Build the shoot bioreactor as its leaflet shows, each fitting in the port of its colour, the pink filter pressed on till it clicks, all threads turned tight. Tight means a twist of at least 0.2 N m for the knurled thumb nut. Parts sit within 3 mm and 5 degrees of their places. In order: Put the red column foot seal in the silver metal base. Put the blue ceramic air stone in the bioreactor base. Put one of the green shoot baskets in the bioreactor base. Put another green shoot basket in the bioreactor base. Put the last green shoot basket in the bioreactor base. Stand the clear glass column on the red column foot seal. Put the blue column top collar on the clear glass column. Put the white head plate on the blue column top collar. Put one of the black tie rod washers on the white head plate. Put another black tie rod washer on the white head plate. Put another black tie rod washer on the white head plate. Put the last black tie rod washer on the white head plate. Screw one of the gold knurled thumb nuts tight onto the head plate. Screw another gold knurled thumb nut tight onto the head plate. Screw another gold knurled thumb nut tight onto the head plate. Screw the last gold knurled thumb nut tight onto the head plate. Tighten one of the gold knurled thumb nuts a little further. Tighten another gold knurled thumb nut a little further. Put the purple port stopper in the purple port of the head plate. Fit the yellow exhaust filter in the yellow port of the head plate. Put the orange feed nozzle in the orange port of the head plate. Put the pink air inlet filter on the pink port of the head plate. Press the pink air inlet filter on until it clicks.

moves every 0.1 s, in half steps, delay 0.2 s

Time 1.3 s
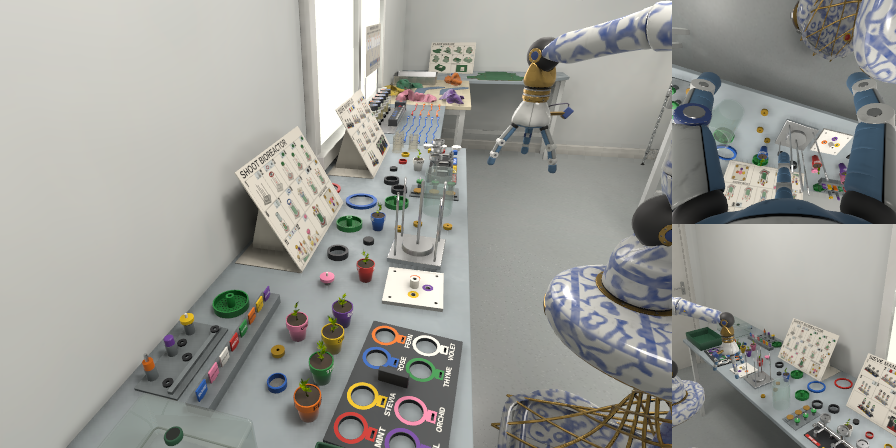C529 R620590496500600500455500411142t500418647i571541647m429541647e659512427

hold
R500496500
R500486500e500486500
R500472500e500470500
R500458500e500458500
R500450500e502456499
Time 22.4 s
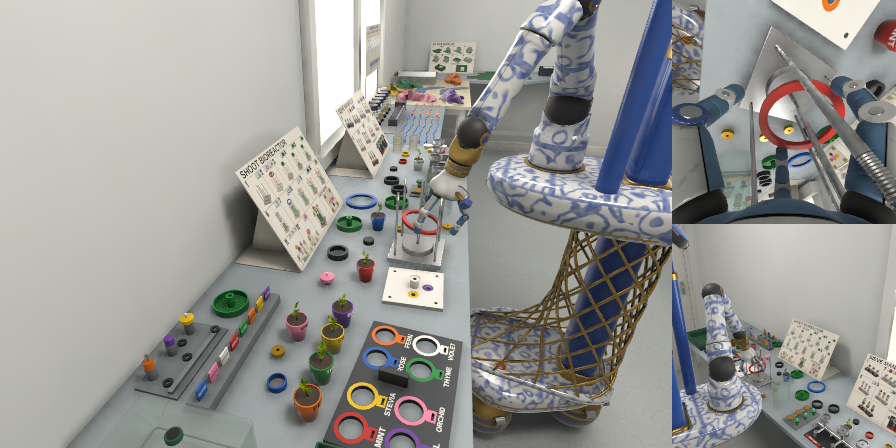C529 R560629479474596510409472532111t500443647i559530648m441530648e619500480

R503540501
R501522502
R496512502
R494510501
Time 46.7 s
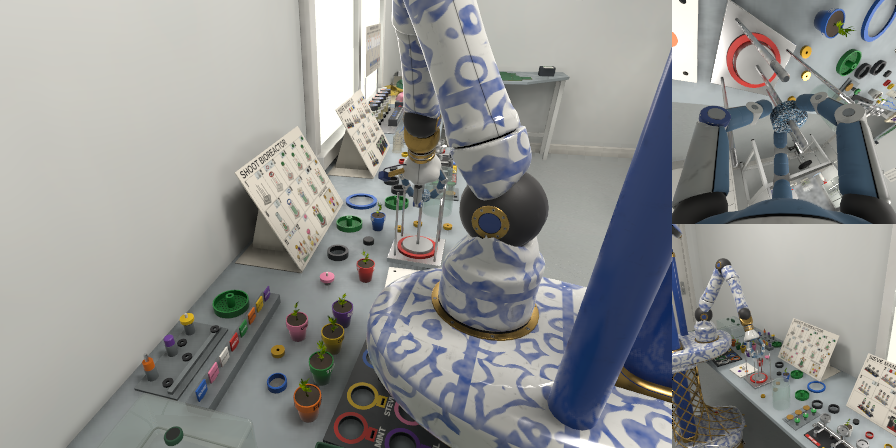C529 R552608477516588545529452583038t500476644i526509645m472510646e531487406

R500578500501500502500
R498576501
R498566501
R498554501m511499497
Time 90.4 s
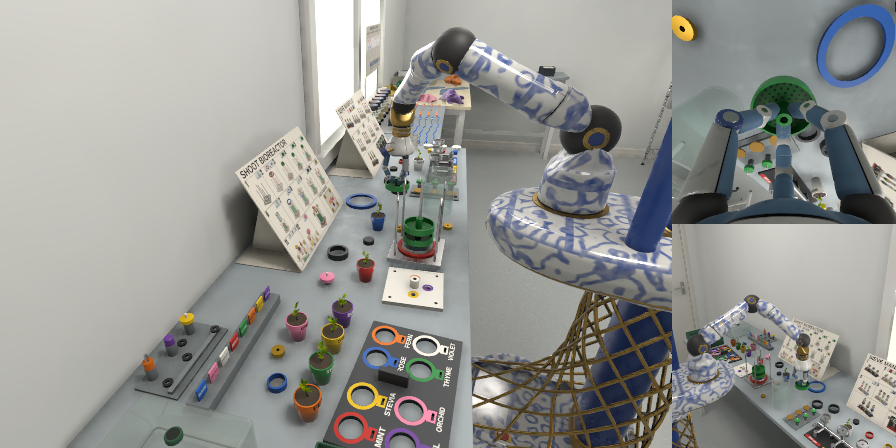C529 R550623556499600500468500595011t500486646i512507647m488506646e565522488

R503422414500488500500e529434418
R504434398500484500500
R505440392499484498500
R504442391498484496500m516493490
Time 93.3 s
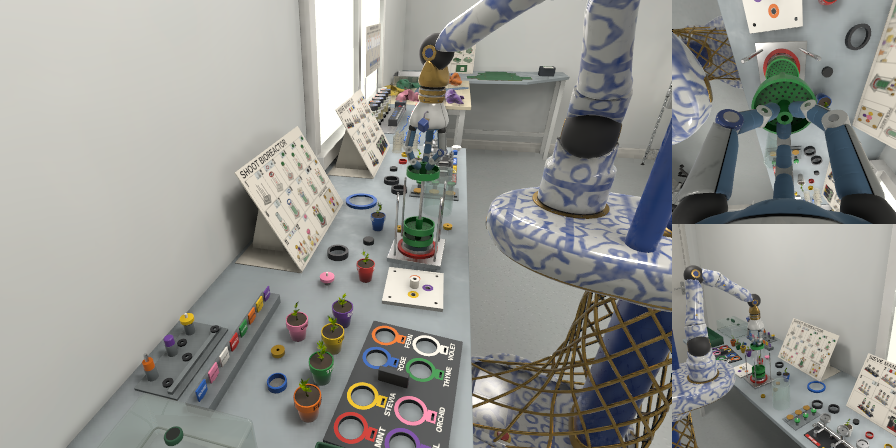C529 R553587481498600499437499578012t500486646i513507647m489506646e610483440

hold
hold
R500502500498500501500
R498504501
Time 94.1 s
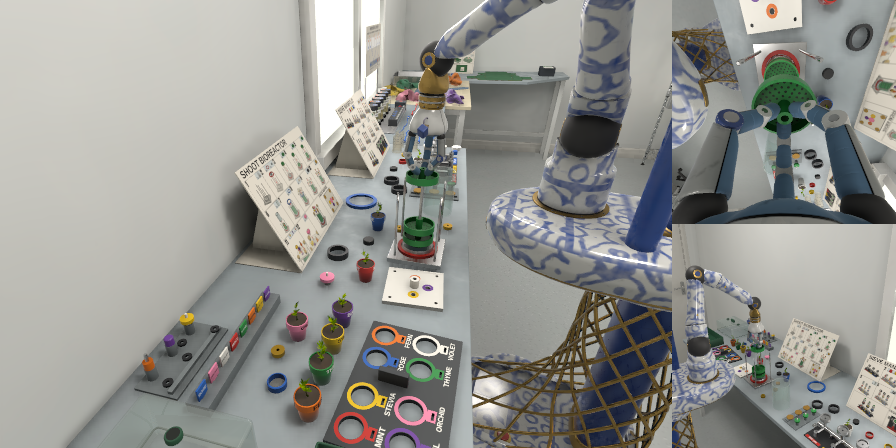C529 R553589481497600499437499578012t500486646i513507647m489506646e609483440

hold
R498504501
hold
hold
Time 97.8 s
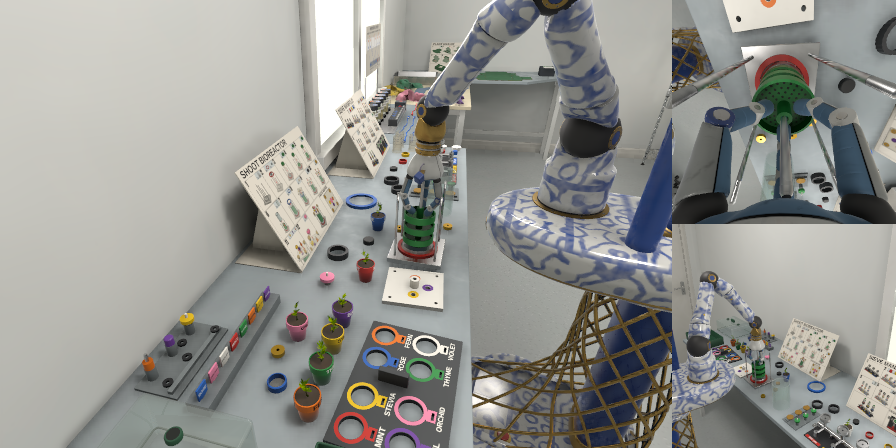C529 R553615481497600498438499578030t500476646i520511647m480511646e590493440

hold
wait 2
R498470501
R497436499
R499404498
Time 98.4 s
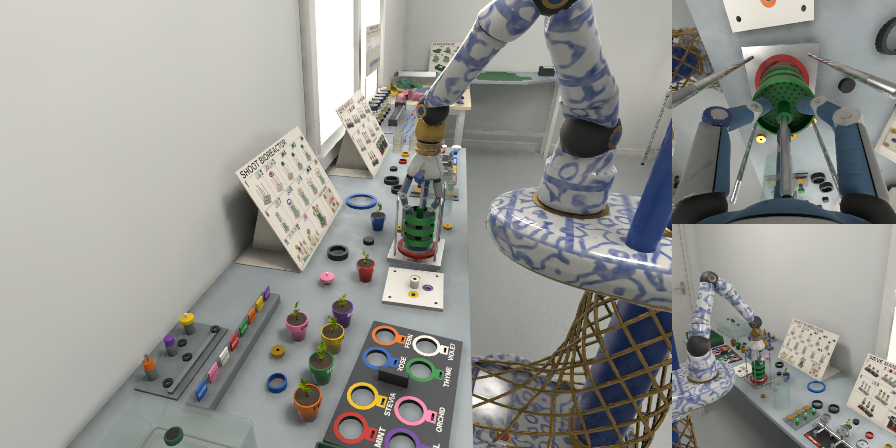C529 R553615481497600498438499578036t500474647i522513647m477513646e590493440

R502388504502500499500t500497500i502501500m498501501e583462498
R507396517502504499500t500492500i507504500m493504501e571470505
R514420529501510497500t500487500i512507500m489507500
R517454539499514498500t500484500i515509500m485509500
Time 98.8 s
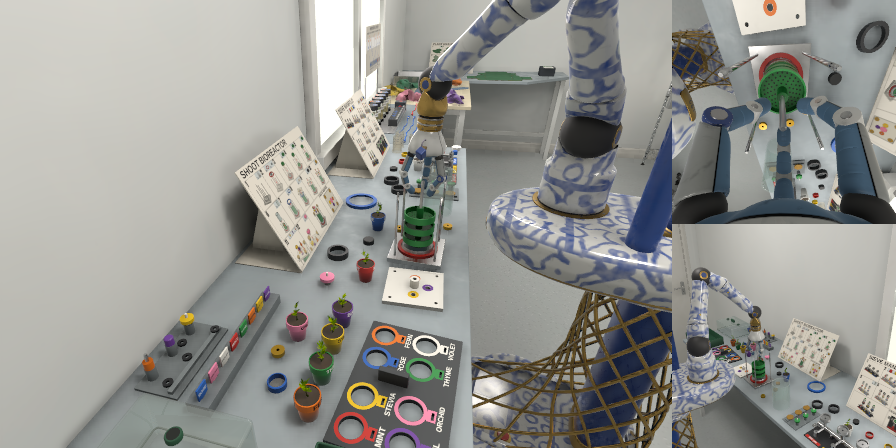C529 R553595482497600499438499578038t500473647i523513647m477513647e607484440

R516478542501514497500t500482500i516509500m484509500
R518492542501514497500t500482500i516509500m484509500
R518498542502514499500t500482500i516509500m484509500
R518500542500514500500t500482499i516510499m484509499
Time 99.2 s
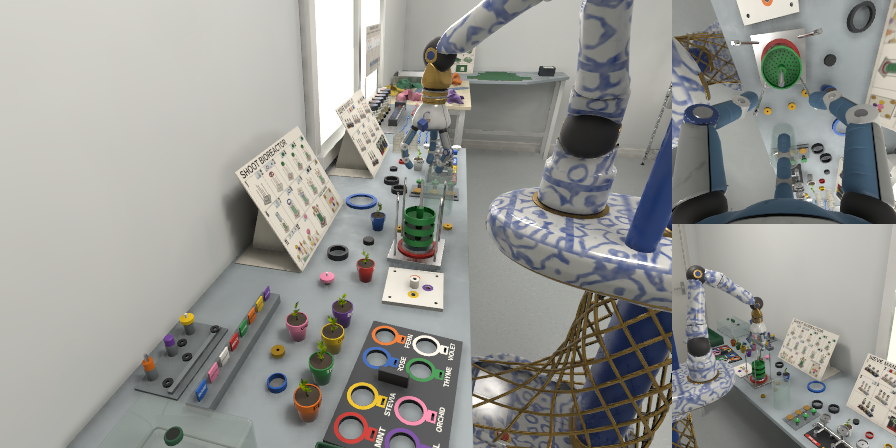C529 R556587490497600499446500584076t500453647i540523647m460523647e609483443

R517500543500514500500t500485499i514508499m486508499
R517500543501516497500
R516502542501514497500m495503500
R517504541500514500500i502501500
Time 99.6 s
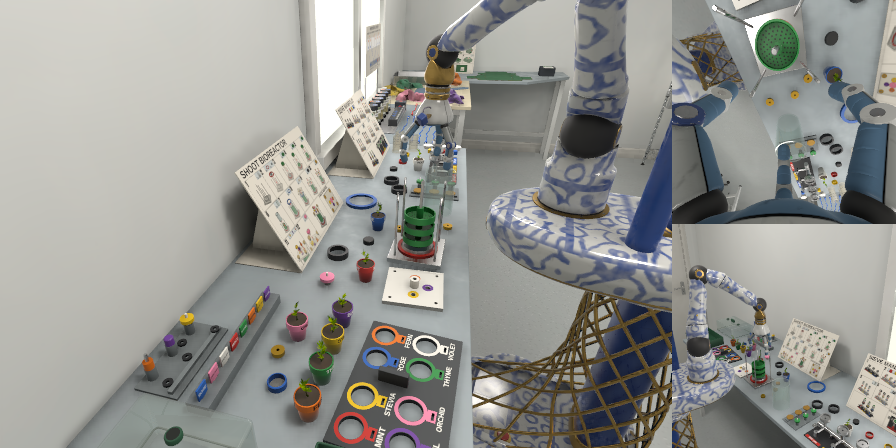C529 R560587498497600499455500589119t500432646i558534647m442533647e607483446

R518504542500514500500
R518506542502514499500
R516508542502514499500
R516508542502514499500e470510512
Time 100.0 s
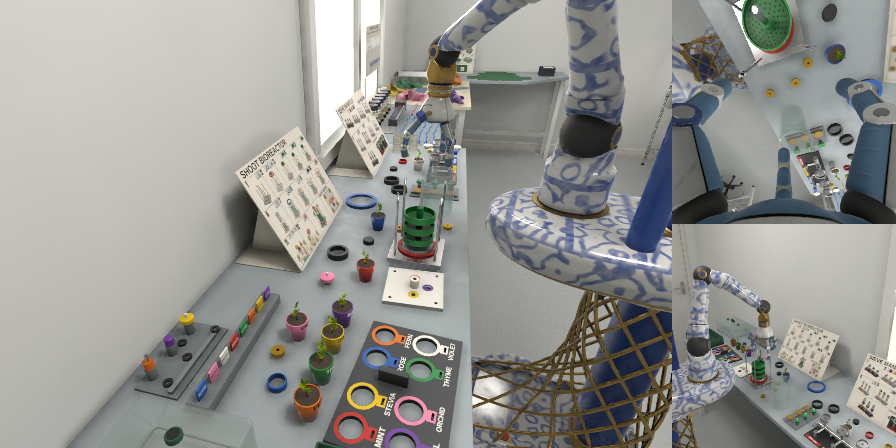C529 R564588507498600499464501593125t500430646i561535646m439535647e603484449

R517508541500514500500e471512514
R517510541500514500500
R516512542500514500500
R516514542502514499500
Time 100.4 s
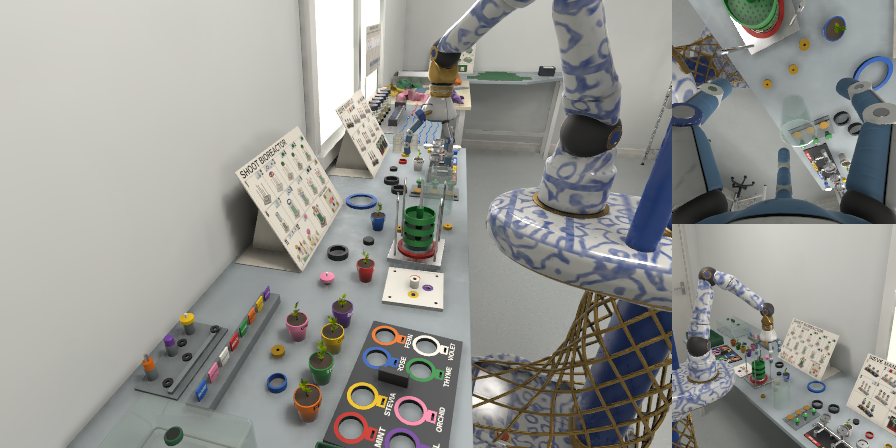C529 R567589515498600499474501597125t500430646i561535646m439535647e597486453

R517514539502514499500
R517516539502514499500
R517516539500514500500
R515518540500512500500
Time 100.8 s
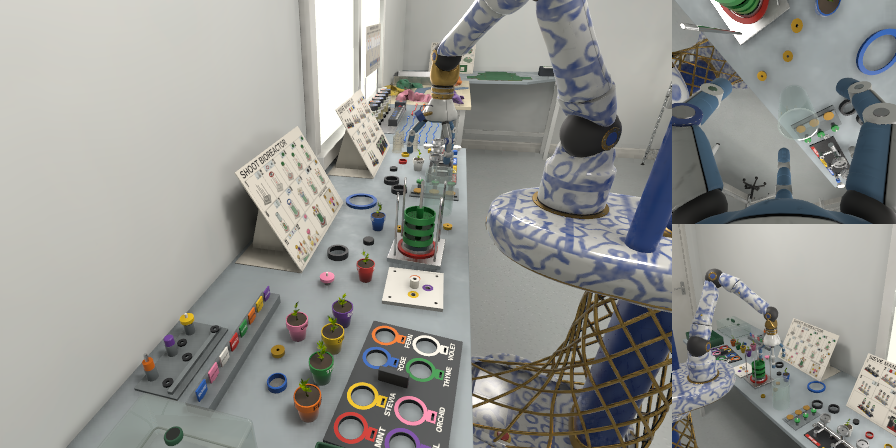C529 R571592523499600500484500599125t500430646i561535646m439535647e592489458

R517518539500512500500
R516518537502512499500
R516518537502514499500
R515518535500512500500
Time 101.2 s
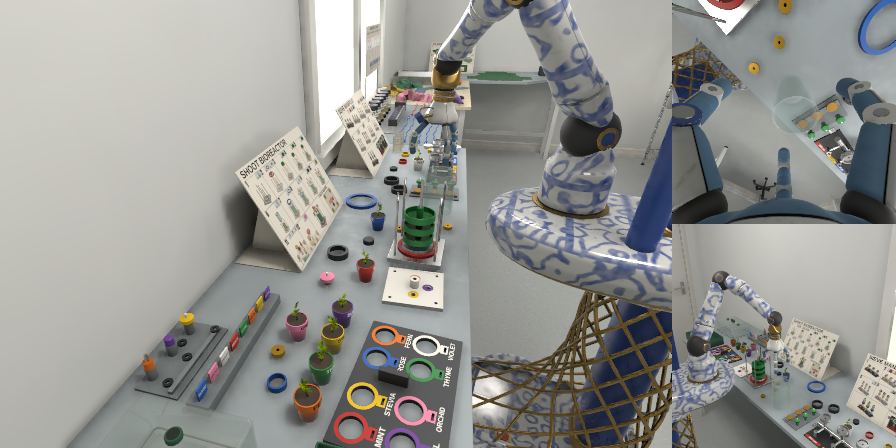C529 R574596532499600499493501600125t500430646i561535646m439535647e586492464

R515516533500512500500
R512514530502510499500
R512512526502510499500
R510510522500508500500
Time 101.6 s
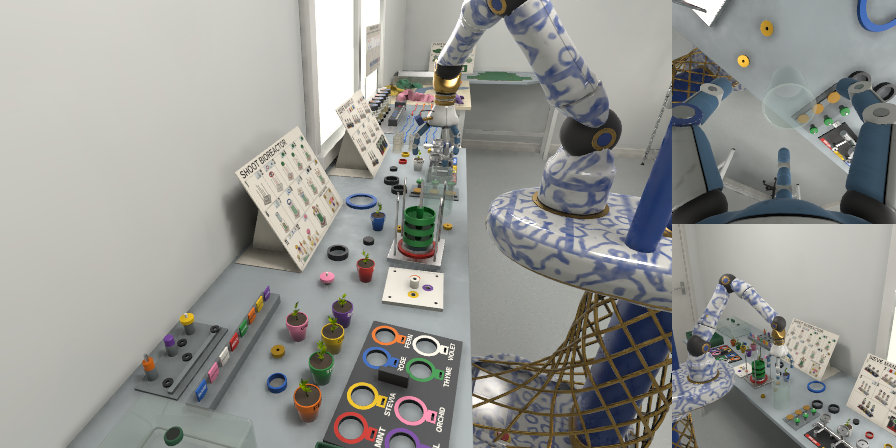C529 R577600539500600500502500600125t500430646i561535646m439535647e583495470

R509508520501506502500
R506506515500504500500e488512511
R504506512500504500500
R501504506
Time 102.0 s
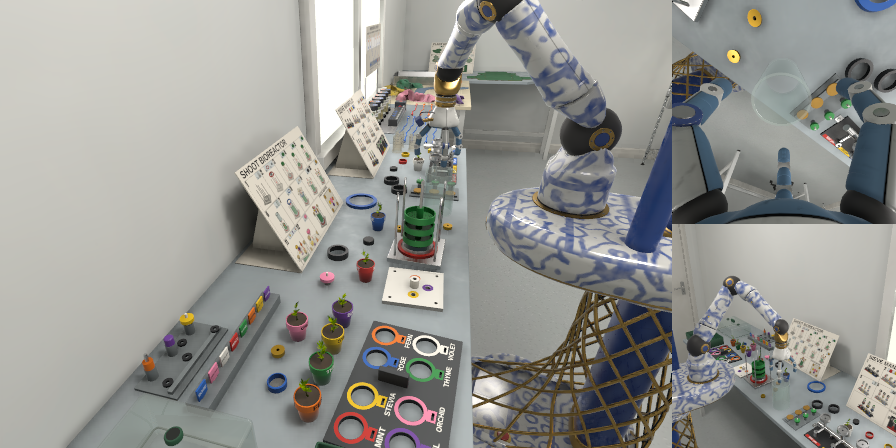C529 R579601543500600500507500600125t500430646i561535646m439535647e581497473

hold
hold
hold
R509524495
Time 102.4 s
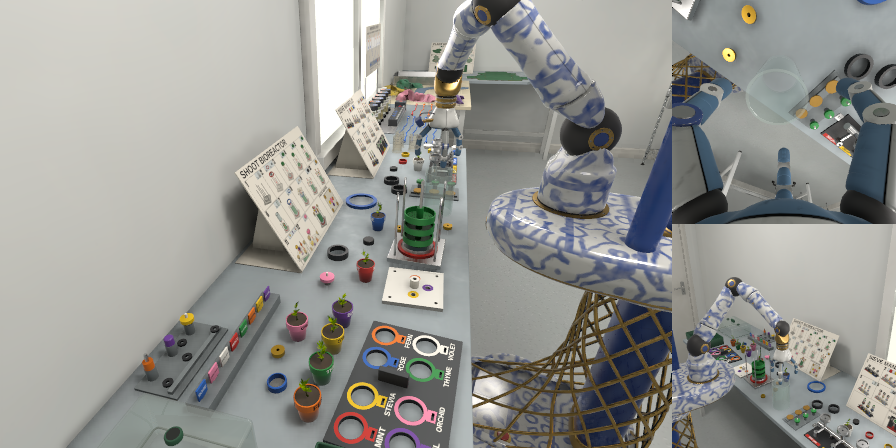C529 R579602544500600500509500600125t500430646i561535646m439535647e580498474

R515548490
R511562492
R504558495
R502548499
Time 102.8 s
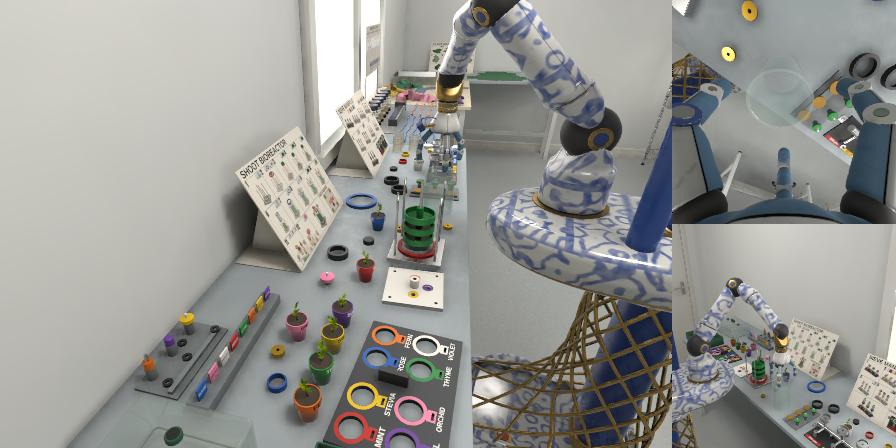C529 R581609543500600500509500600125t500430646i561535646m439535647e578500477

R502534499
R502518499
hold
hold
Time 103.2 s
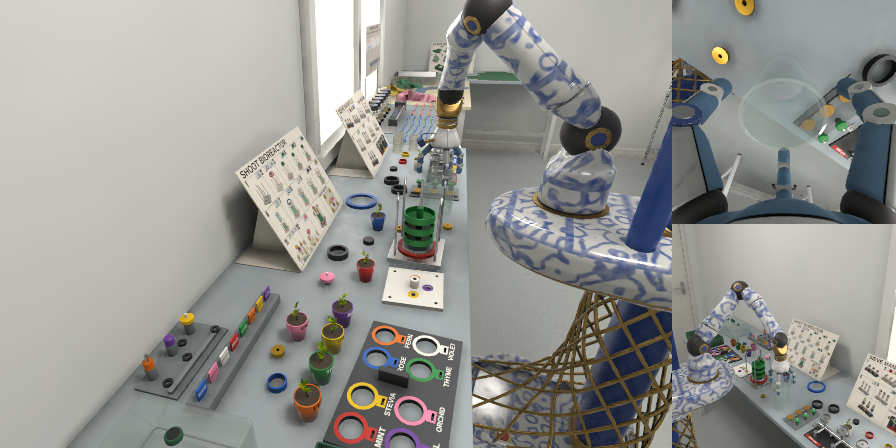C529 R581617543500600500509500600125t500430646i561535646m439535647e576503480

Rt500504500i497498500m502499500
Rt500507500i495497500m504498500
Rt500506500
Ri495497500m504498500
Ri495497500m504497500
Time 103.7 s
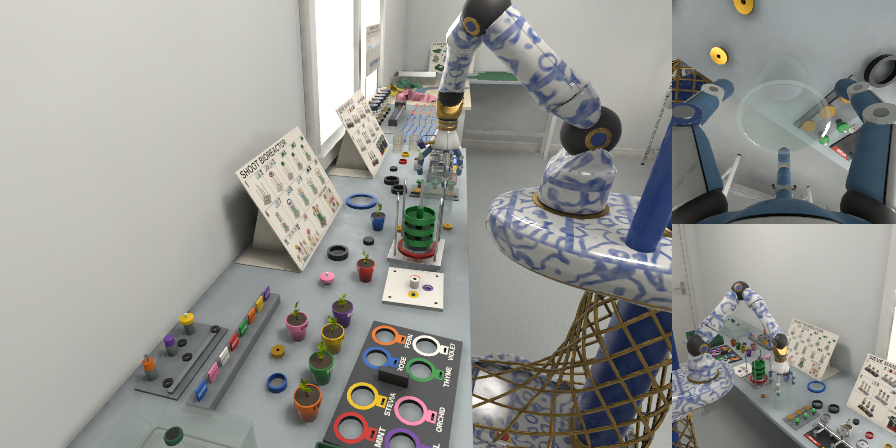C529 R582618543500600500509500600117t500434646i558533646m441534647e576503480

Ri495497500m504497500
Rt500502500i495497500m504497500
Rt500503500i495497500m505498500
Rt500504500i495497500m505498500
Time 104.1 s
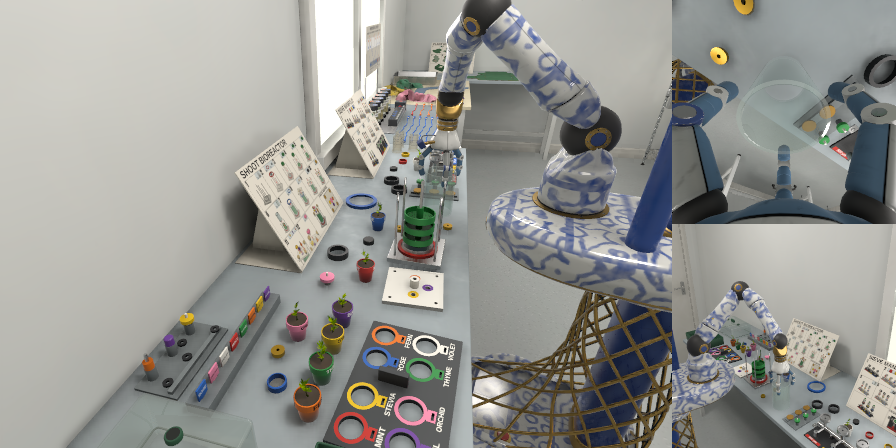C529 R582618543500600500509500600108t500436646i552530646m446531647e576503480

Rt500504500i495497500m505498500
Rt500504500i495497500m504497500
Rt500503500i499500500m504497500
Rt500504500m504497500
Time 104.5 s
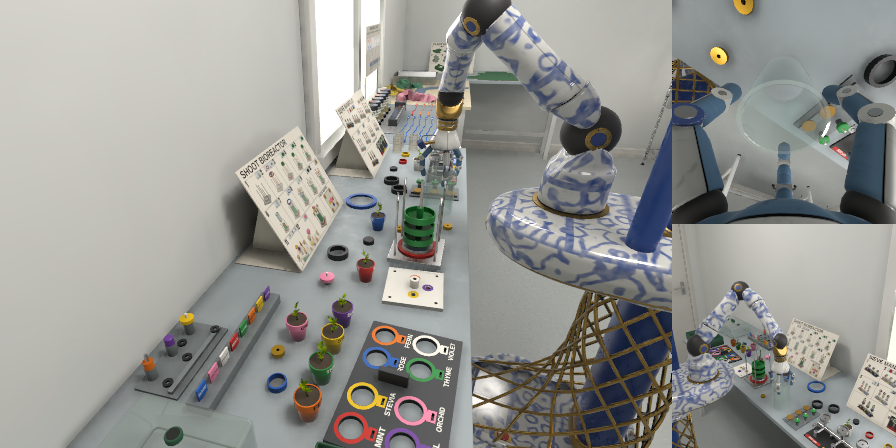C529 R582618543500600500509500600099t500440646i548527646m450529646e576503480

Rt500504500m505497500
Rt500504500m501500500
Rt500505500i491495500m508496500
Rt500512500i482490498m516490498
Rt500517499i475486496m524486496
Rt500517499i477487496
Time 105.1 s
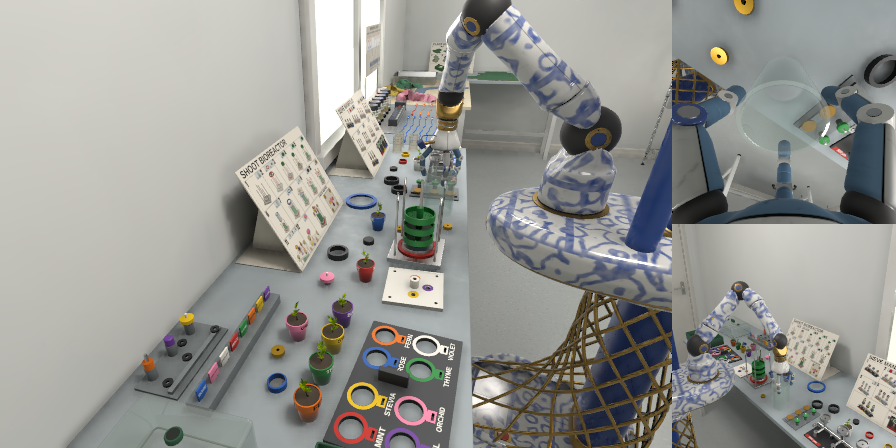C529 R582618543500600500509500600091t500445646i546526646m455526647e576503480

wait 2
R498472496
R494442489502498499500e516474462
R487414473502490499500e528458439
R479404452500484500500e543450424
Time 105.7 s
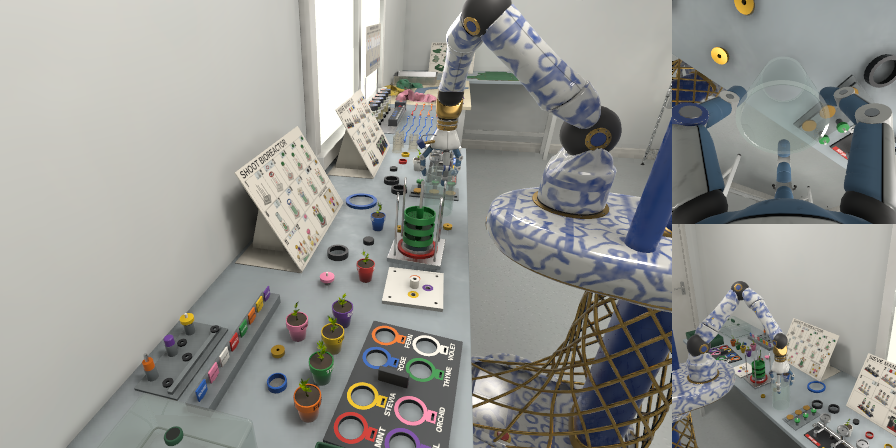C529 R581617543500600500509500600089t500446647i545526646m455526647e577503480

R472394440500480500500e556446419
R469396435499476498500
R467398431499476498500
R468400429500476500500
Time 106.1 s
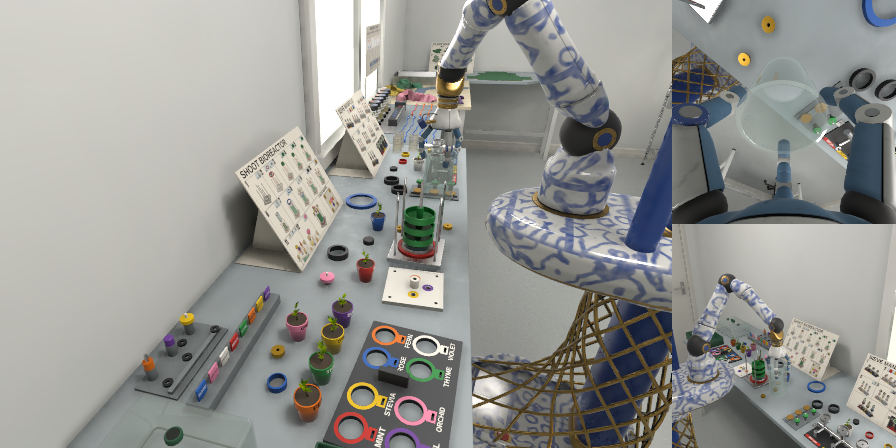C529 R577598534500600501499499600089t500446647i545526646m455526647e585493465

R468400429500476500500e577470440
R468402429499476498500e563482445
R465402428499474498500e551490447
R466406425499474498500e540496449
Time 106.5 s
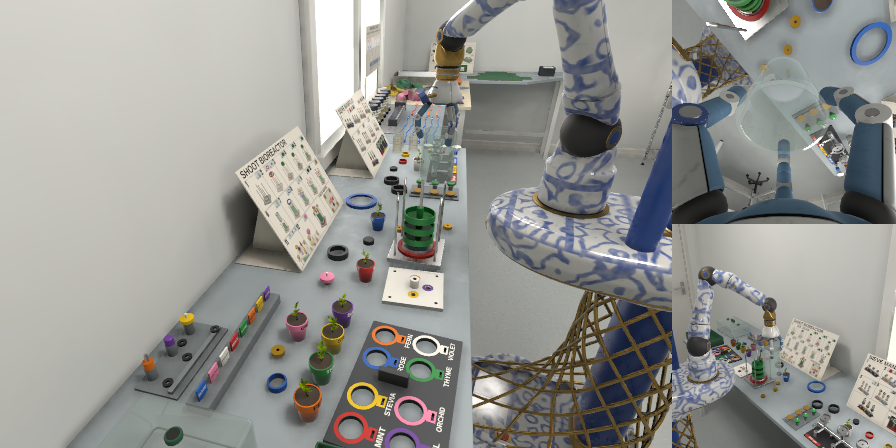C529 R570575518500600501480499598089t500446647i545526646m455526647e605483448

R462430414499470498500e528504446
R453458400498464501500e521508446
R450480395498462501500e519510451
R454492398499464498500e517508461
